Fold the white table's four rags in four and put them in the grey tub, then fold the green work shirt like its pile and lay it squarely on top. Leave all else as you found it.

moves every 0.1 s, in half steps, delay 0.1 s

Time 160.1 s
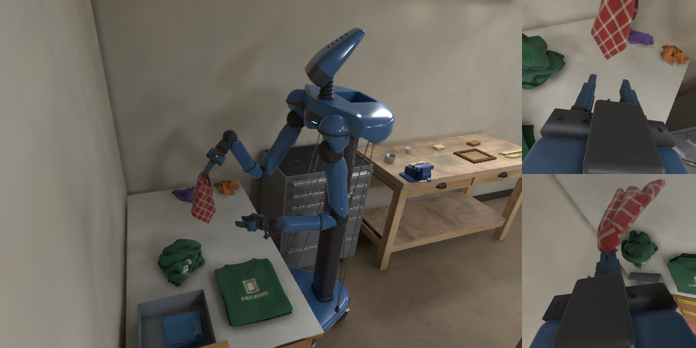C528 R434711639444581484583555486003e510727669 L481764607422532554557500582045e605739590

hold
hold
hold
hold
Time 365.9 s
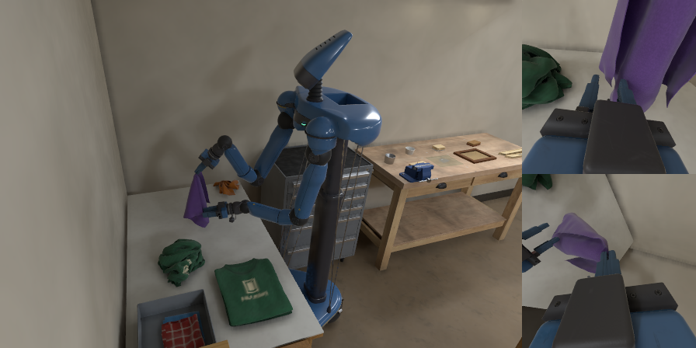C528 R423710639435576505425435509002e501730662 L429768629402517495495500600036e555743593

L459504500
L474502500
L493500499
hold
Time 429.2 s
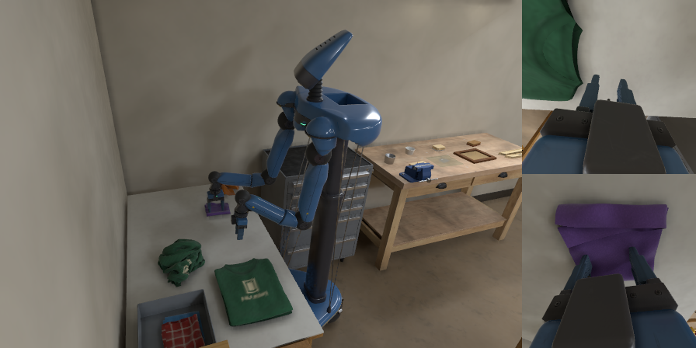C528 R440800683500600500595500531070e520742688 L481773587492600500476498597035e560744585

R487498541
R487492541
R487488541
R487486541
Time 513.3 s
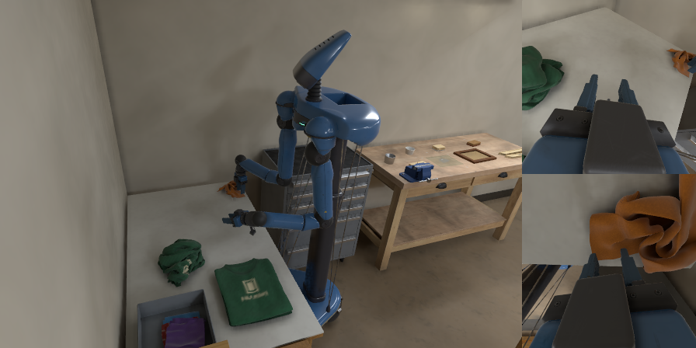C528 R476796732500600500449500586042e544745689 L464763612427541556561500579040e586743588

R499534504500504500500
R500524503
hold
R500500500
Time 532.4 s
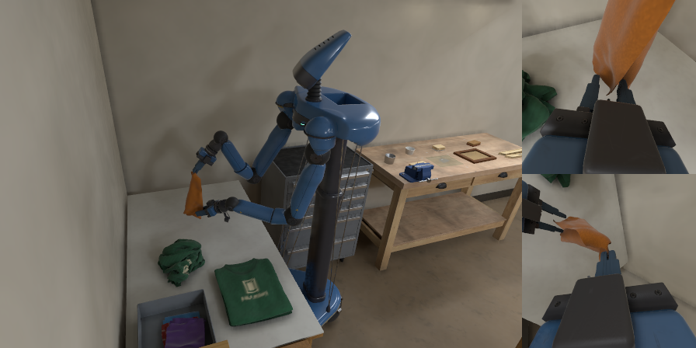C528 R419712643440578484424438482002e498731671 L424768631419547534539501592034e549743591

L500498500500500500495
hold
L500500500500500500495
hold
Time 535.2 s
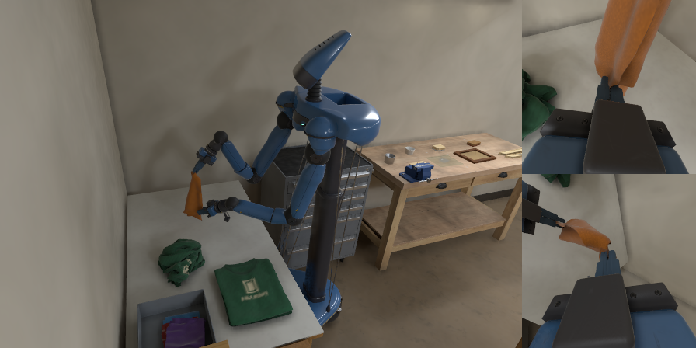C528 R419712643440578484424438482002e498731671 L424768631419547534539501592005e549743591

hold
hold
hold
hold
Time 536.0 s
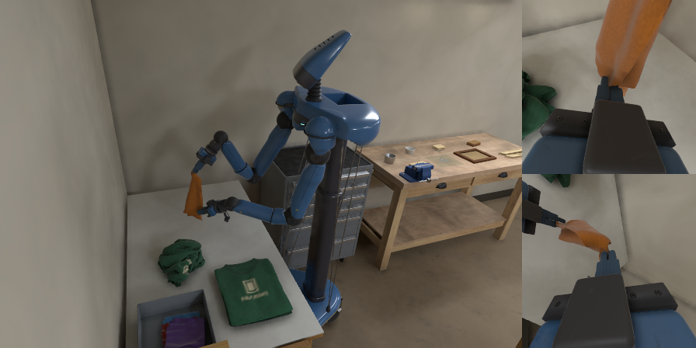C528 R419712643440578484424438482002e498731671 L424768631419547534539501592005e549743591

hold
hold
hold
hold
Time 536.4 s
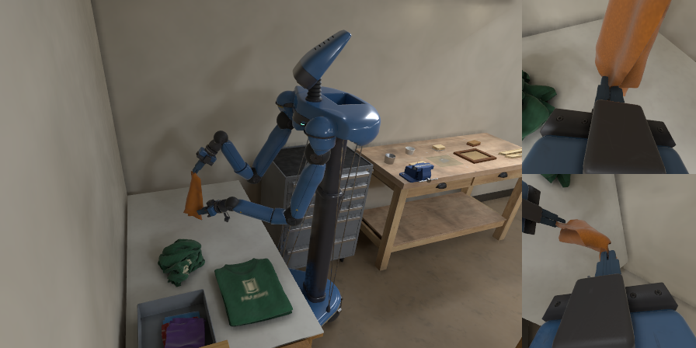C528 R419712643440578484424438482002e498731671 L424768631419547534539501592005e549743591

hold
hold
hold
hold
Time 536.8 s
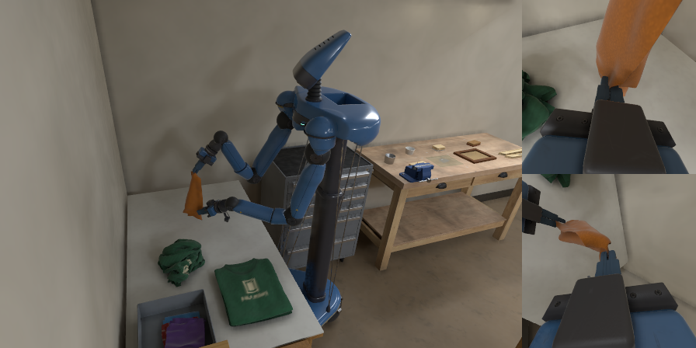C528 R419712643440578484424438482002e498731671 L424768631419547534539501592005e549743591

hold
hold
hold
hold
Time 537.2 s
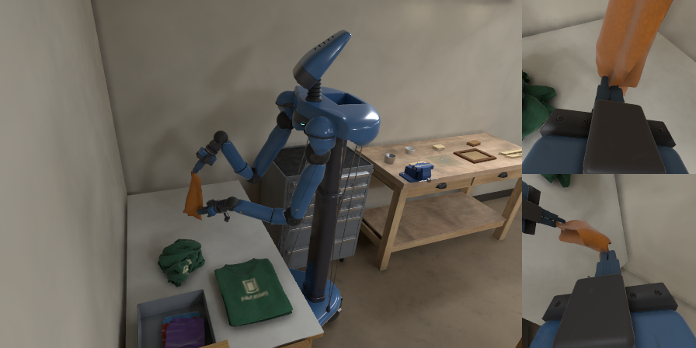C528 R419712643440578484424438482002e498731671 L424768631419547534539501592006e549743591

hold
hold
hold
hold
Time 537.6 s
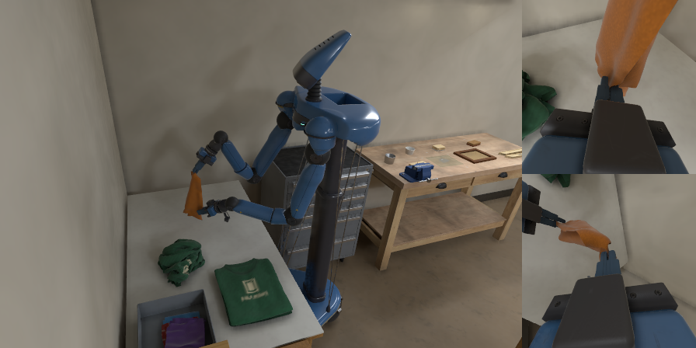C528 R419712643440578484424438482002e498731671 L424768631419547534539501592005e549743591

hold
hold
hold
hold
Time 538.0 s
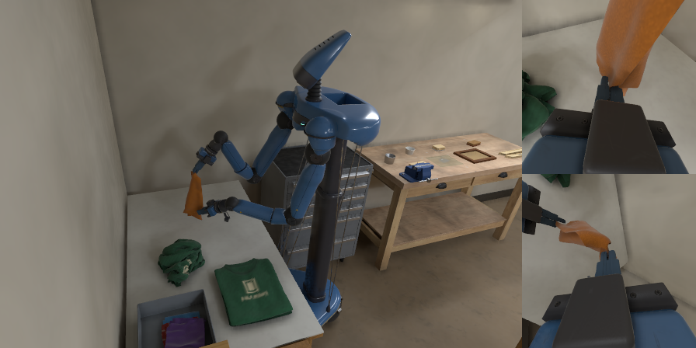C528 R419712643440578484424438482002e498731671 L424768631419547534539501592006e549743591

hold
hold
hold
hold
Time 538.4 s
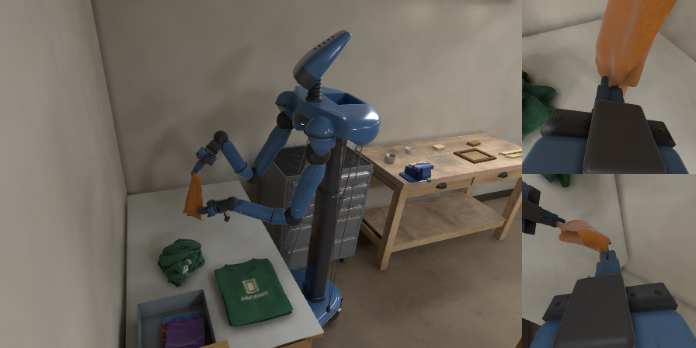C528 R419712643440578484424438482002e498731671 L424768631419547534539501592006e549743591

hold
hold
hold
hold
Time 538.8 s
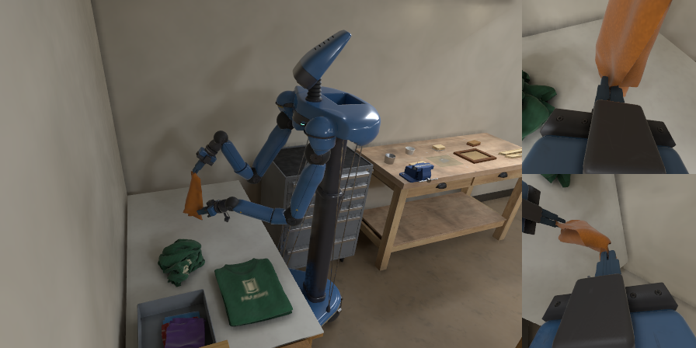C528 R419712643440578484424438482002e498731671 L424768631419547534539501592005e549743591

hold
hold
hold
hold
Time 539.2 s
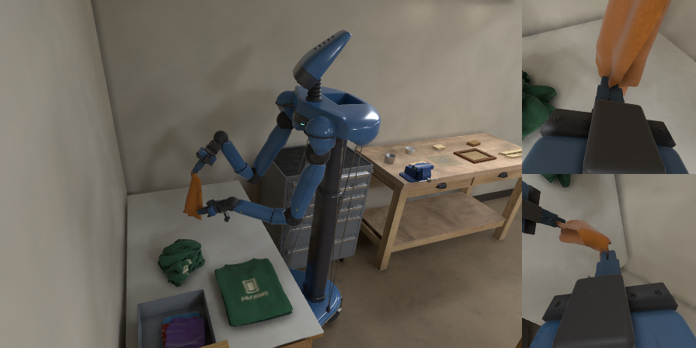C528 R419712643440578484424438482002e498731671 L424768631419547534539501592005e549743591

hold
hold
hold
hold
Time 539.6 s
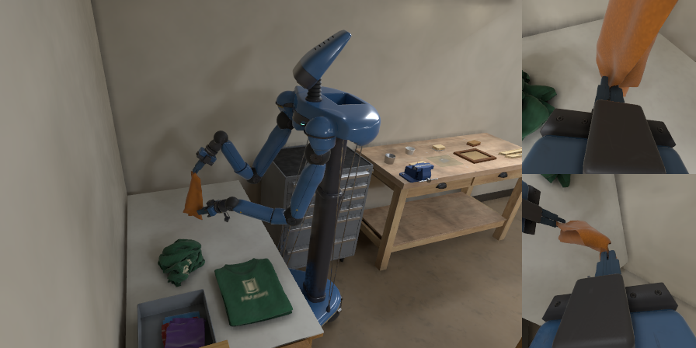C528 R419712643440578484424438482002e498731671 L424768631419547534539501592005e549743591

hold
hold
hold
hold
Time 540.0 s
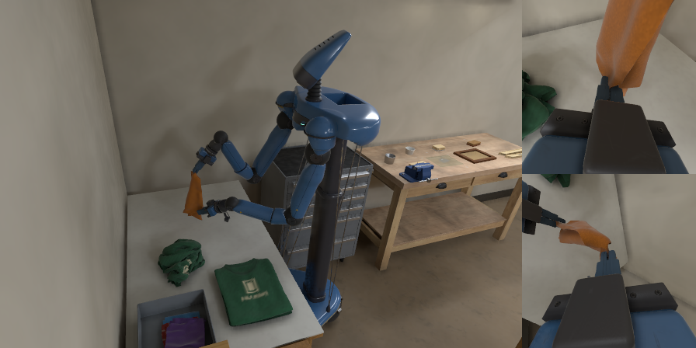C528 R419712643440578484424438482002e498731671 L424768631419547534539501592005e549743591

hold
hold
hold
hold
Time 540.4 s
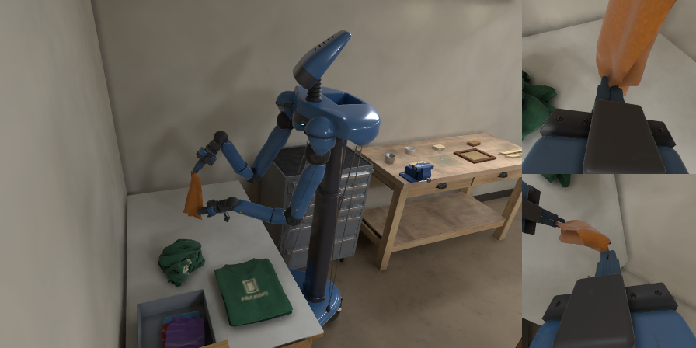C528 R419712643440578484424438482002e498731671 L424768631419547534539501592005e549743591

hold
hold
hold
hold
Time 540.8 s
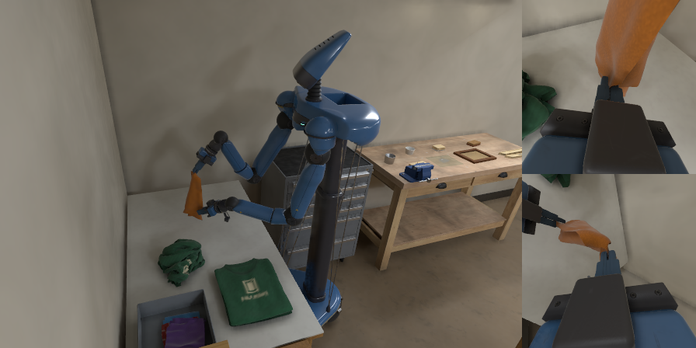C528 R419712643440578484424438482002e498731671 L424768631419547534539501592005e549743591

hold
hold
hold
hold
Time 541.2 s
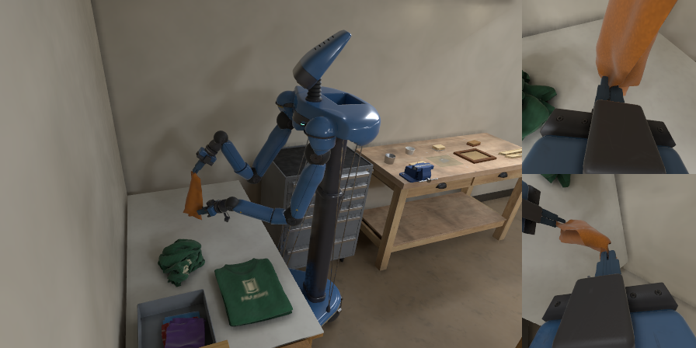C528 R419712643440578484424438482002e498731671 L424768631419547534539501592006e549743591

hold
hold
hold
hold
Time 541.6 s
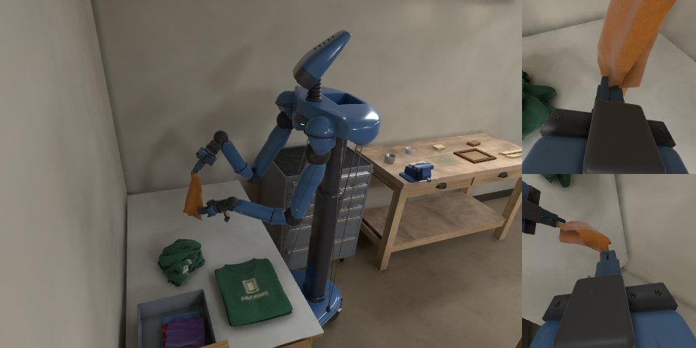C528 R419712643440578484424438482002e498731671 L424768631419547534539501592006e549743591

hold
hold
hold
hold
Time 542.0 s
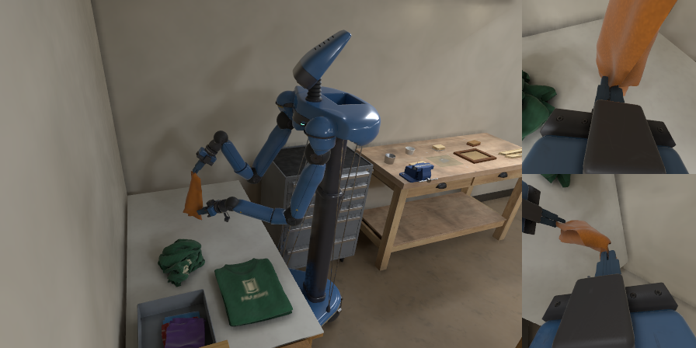C528 R419712643440578484424438482002e498731671 L424768631419547534539501592005e549743591

hold
hold
hold
hold
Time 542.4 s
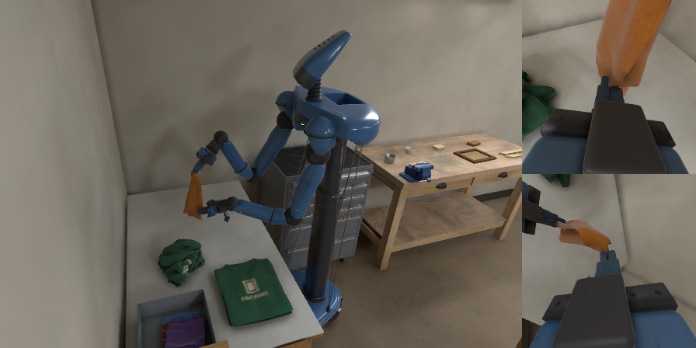C528 R419712643440578484424438482002e498731671 L424768631419547534539501592005e549743591

hold
hold
hold
hold
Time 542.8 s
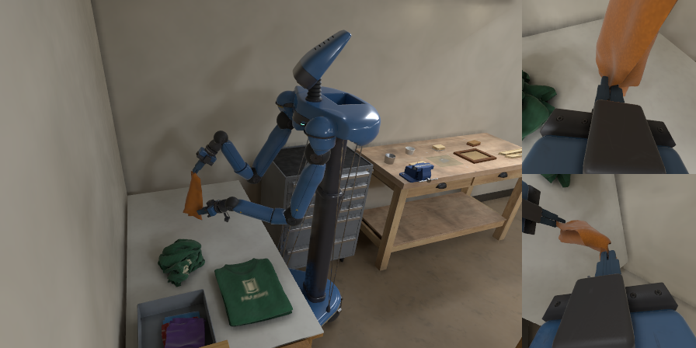C528 R419712643440578484424438482002e498731671 L424768631419547534539501592005e549743591

hold
hold
hold
hold
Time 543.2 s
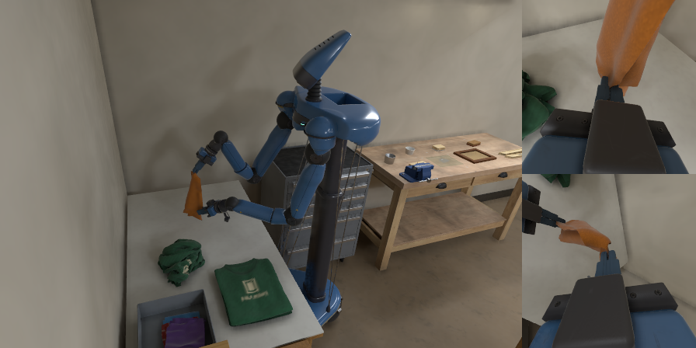C528 R419712643440578484424438482002e498731671 L424768631419547534539501592006e549743591

hold
hold
hold
hold
hold
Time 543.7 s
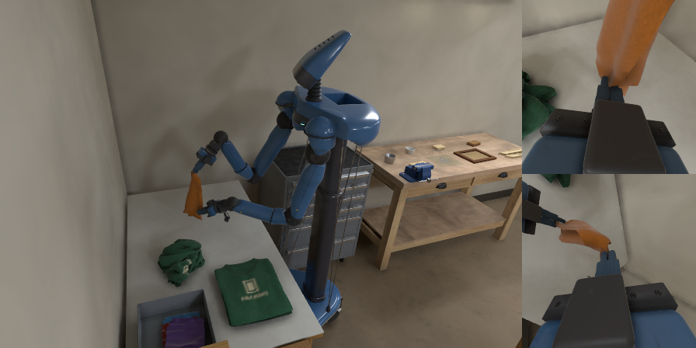C528 R419712643440578484424438482002e498731671 L424768631419547534539501592005e549743591

hold
hold
hold
hold
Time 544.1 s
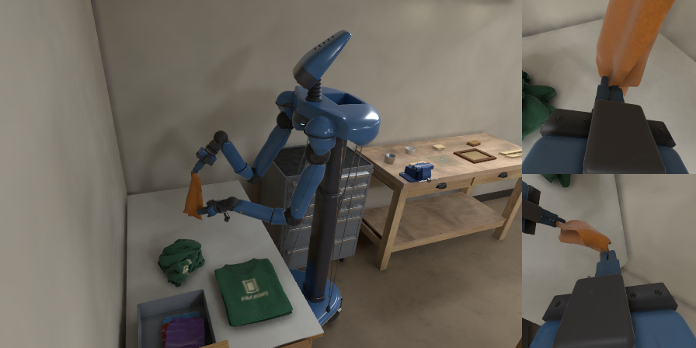C528 R419712643440578484424438482002e498731671 L424768631419547534539501592005e549743591

hold
hold
hold
hold
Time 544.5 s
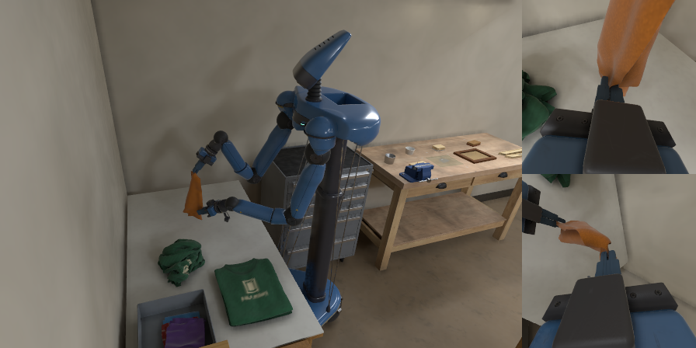C528 R419712643440578484424438482002e498731671 L424768631419547534539501592005e549743591

hold
hold
hold
hold
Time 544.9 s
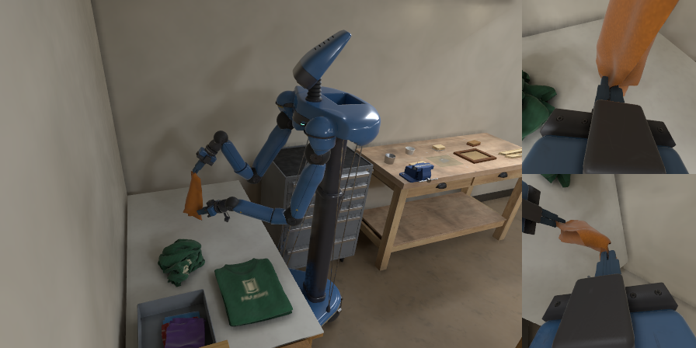C528 R419712643440578484424438482002e498731671 L424768631419547534539501592005e549743591

hold
hold
hold
hold
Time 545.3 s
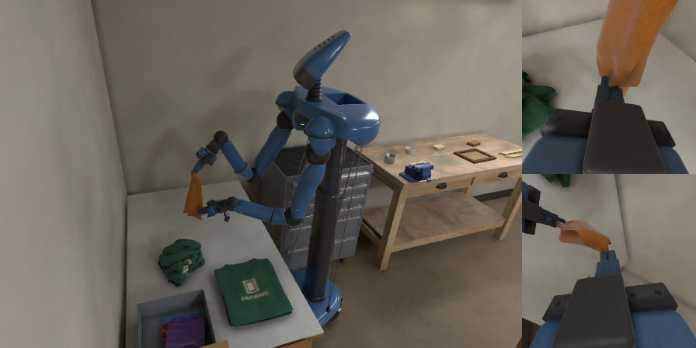C528 R419712643440578484424438482002e498731671 L424768631419547534539501592006e549743591

hold
hold
hold
hold
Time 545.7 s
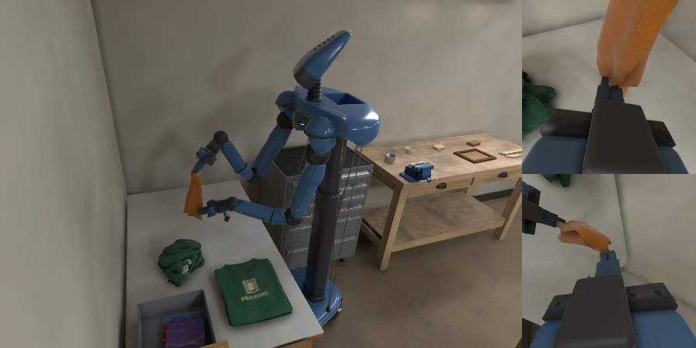C528 R419712643440578484424438482002e498731671 L424768631419547534539501592005e549743591

R498504512503500497500 L504492488491506495500
R494506523502500494500 L508486478482512491500
R493508528 L507482475479514488500
R493508528500498500500 L505482475479514488500
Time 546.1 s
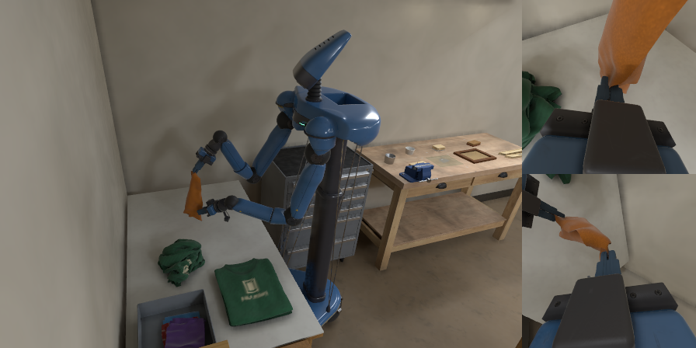C528 R418713645441580485423439481002e497731672 L425767629422552534543505590006e548743591

R492510529501498498500 L506482477478514490500
R493510528504500495500 L505480478478514490500
R493510528 L504478483479514488500
R493510528 L504476485479514488500
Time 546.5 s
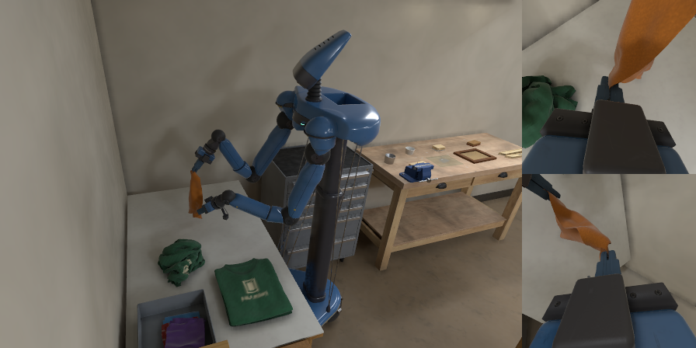C528 R417715652443581485422441480002e496731675 L426763624430564533554516583006e544742590

R492512529501500498500 L504474485478514490500
R493514531502500494500 L503472487478514490500
R495514532503500493500 L503470490479514488500
R494514533502500494500 L503466490479514488500
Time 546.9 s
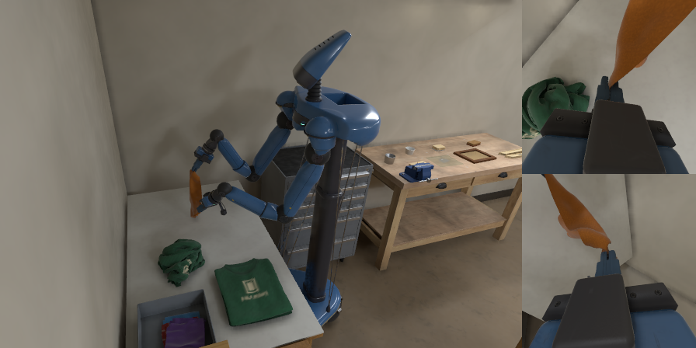C528 R415718658445582486420443480002e496732679 L427757620440575528564524573005e537739591

R492516532501500493500 L502466488478514490500
R492518532502500494500 L502466491478514490500
R493516531 L502464491479514488500
R494514526 L502464494479514488500
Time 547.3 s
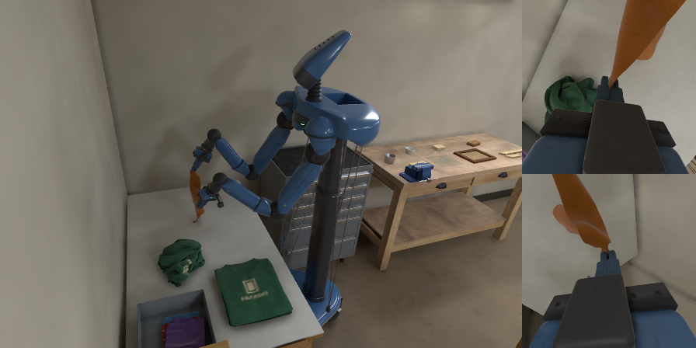C528 R413722665449585488418448479002e495732682 L427750618449583521573530561005e528735593

R494514523503500497500 L501466496478514490500
R495514522502500494500 L501466496478514490500
R496512520503500493500 L501466496479514488500
R498514519503500493500 L500466497479514488500
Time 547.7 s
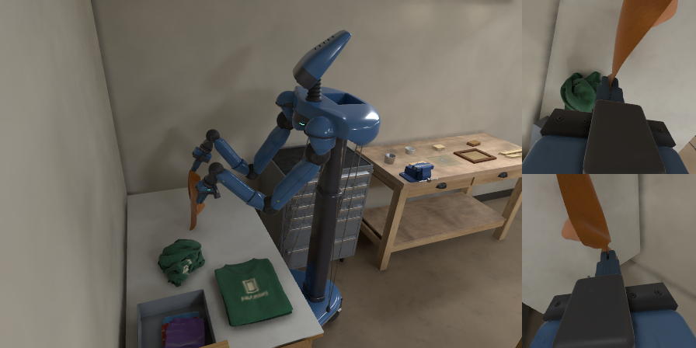C528 R412725671451586489416450478002e495732684 L428742617458590512582532547005e519730596

R497512516 L498466499479514491500
R497512516501500498500 L498466499478514495500
R499512514503500497500 L497466497478514498500
R500510513502500494500 L496468499480512502500
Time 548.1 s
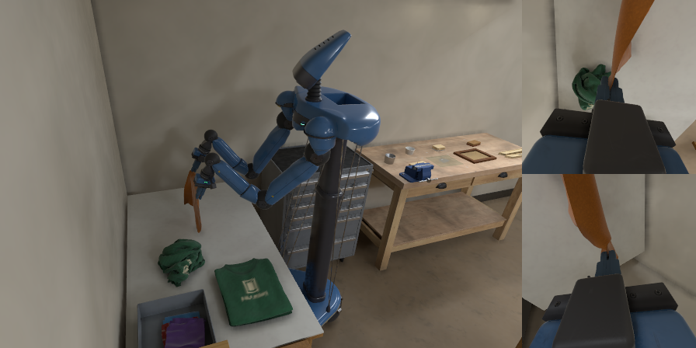C528 R411728675454588490415453477002e495732686 L427735616465594501589533533005e512724600

L497480500
hold
L501498498500500500500
hold
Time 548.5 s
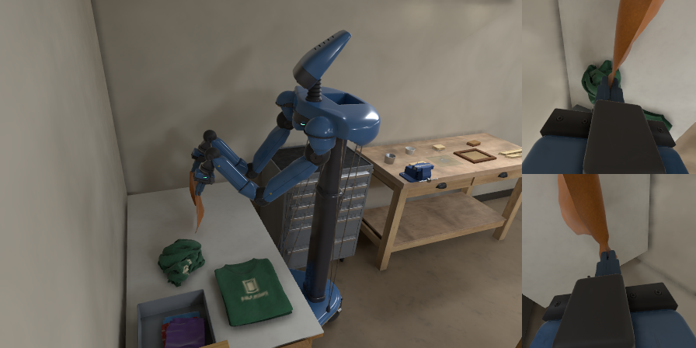C528 R411730676457590491413456477002e494732686 L426730616464593494590536525005e510722602

R500500500
hold
hold
hold
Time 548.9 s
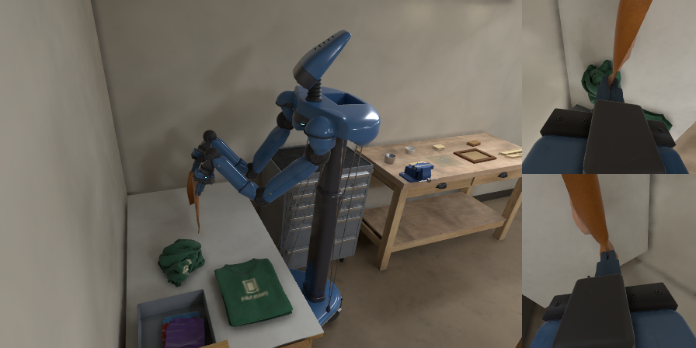C528 R411730676456590491413456477002e494732686 L427730616464593494590536525005e510722602

L500500500
hold
hold
hold
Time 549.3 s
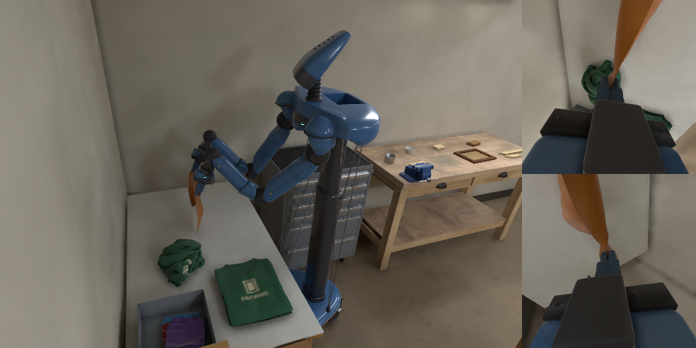C528 R411730676456590491413456477002e494732687 L426730616464593494590536525005e510722602

hold
hold
hold
hold
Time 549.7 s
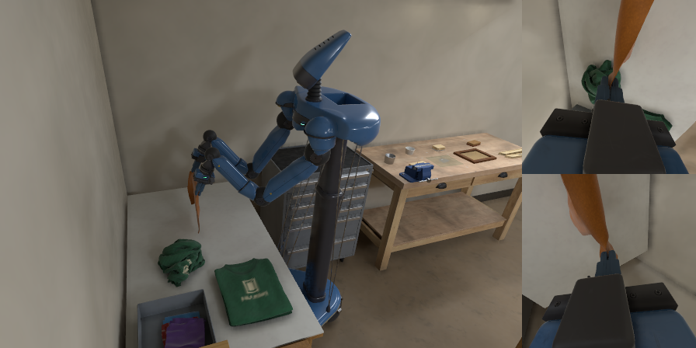C528 R411730676456590491413456477002e494732686 L426730616464593494590536525005e510722602

hold
hold
hold
hold
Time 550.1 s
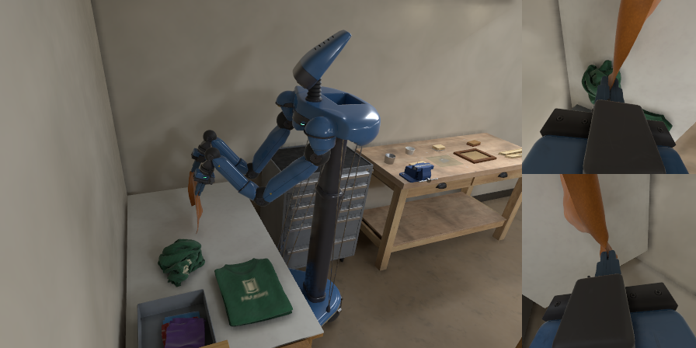C528 R411730676456590491413456477002e494732686 L426730616464593494590536525005e510722602

hold
hold
hold
hold
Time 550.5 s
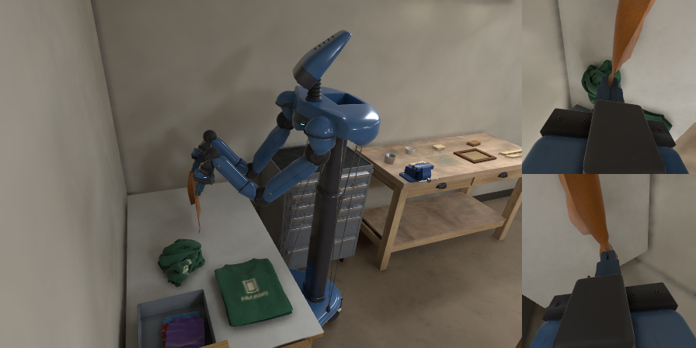C528 R411730676456590491413456477002e494732686 L427730616464593494590536525005e510722602

hold
hold
hold
hold
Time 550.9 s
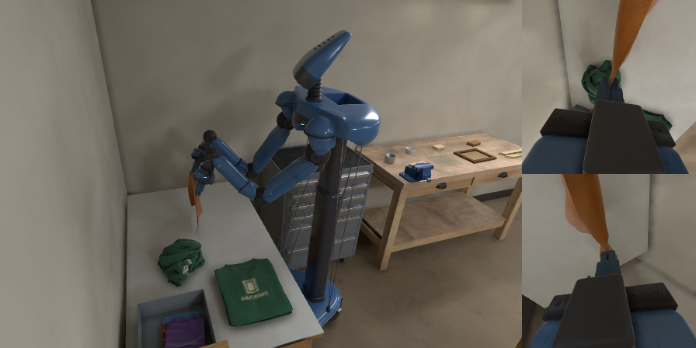C528 R411730676456590491413456477002e494732686 L427730616464593494590536525005e510722602

hold
hold
hold
hold
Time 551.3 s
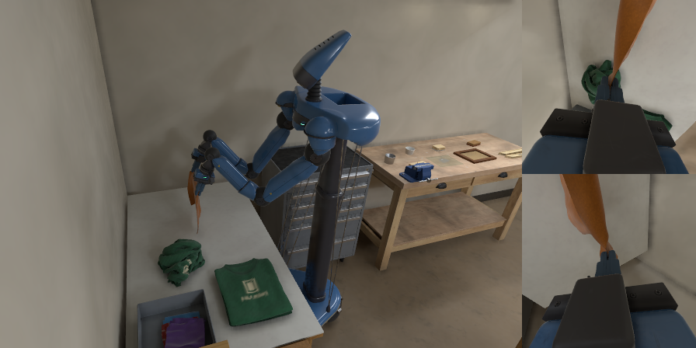C528 R411730676456590491413456477002e494732686 L426730616464593494590536525005e510722602

hold
hold
hold
hold
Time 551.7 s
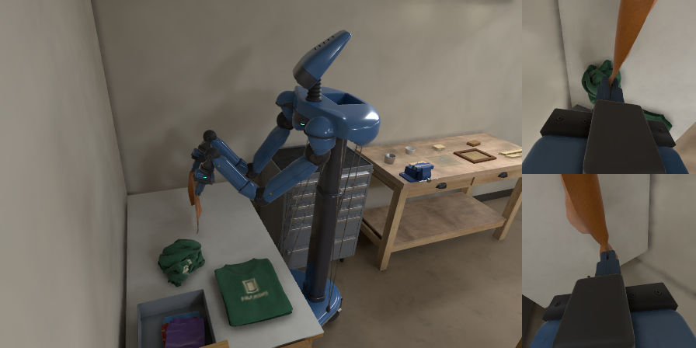C528 R411730676456590491413456477002e494732686 L426730616464593494590536525006e510722602

hold
hold
hold
hold
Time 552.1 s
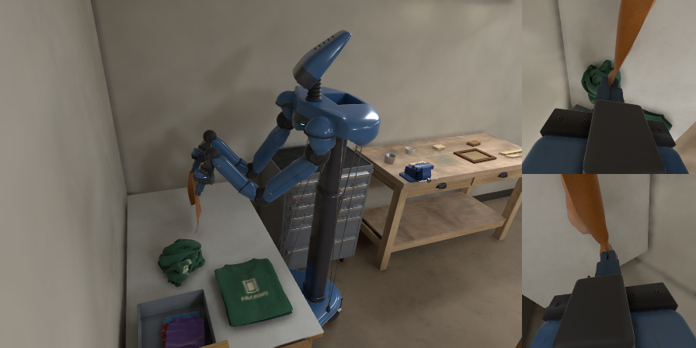C528 R411730676456590491413456477002e494732686 L426730616464593494590536525006e510722602

hold
hold
hold
hold
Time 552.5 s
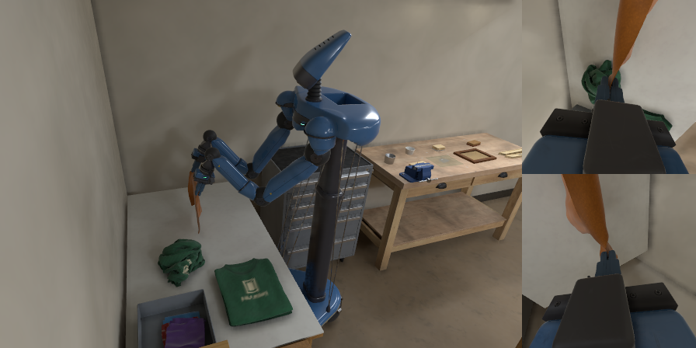C528 R411730676456590491413456477002e494732686 L427730616464593494590536525005e510722602

hold
hold
hold
hold
